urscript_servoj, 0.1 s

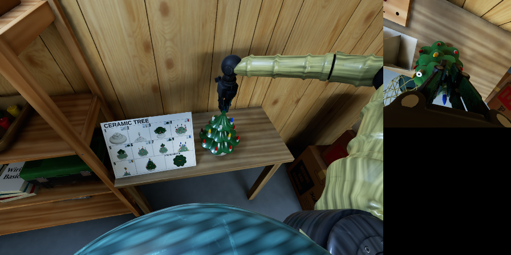R joints 104 64 64 108 91 75 -133, 691 -391 245, 1 0 -100, -7 -100 0, 11. Torso joints 742. Base. Head -19 49. Camera 124 -26 847, 62 -21 -76, -32 -95 0
servoj([1.8168, 1.1246, 1.1149, 1.8914, 1.5938, 1.3104, -2.3264])
rq_move(231)
set_torso([0.742])
set_base([0.000, 0.000, 0.0000])
set_head([-0.3277, 0.8606])

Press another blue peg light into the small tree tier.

servoj([1.8110, 1.1235, 1.1112, 1.8926, 1.5937, 1.3046, -2.3245])
rq_move(255)
set_base([0.000, 0.000, 0.0002])
set_head([-0.3249, 0.8599])
